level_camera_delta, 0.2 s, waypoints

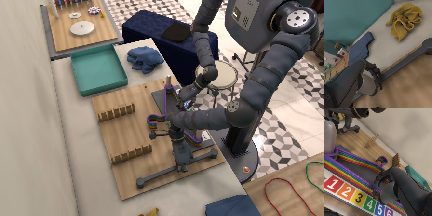R 119 1030 855, -7 100 -1, -93 -7 -36, 20, tips 15 29 124, 24 64 125, 6 65 126, -10 40 62, -22 40 56. L 74 1061 547, 0 100 0, -37 0 93, 13, tips 15 -33 123, 23 -62 125, 5 -61 125, -9 -41 57, -21 -40 52. Base. Camera 1111, 0 77 64, 100 0 0

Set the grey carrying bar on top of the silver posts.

R500500500500500500499t500500500i500500500m500500500r500500502l500500501 L500485500500500500487t501483494i499507498m500509496r499500499l500500500 B500500500
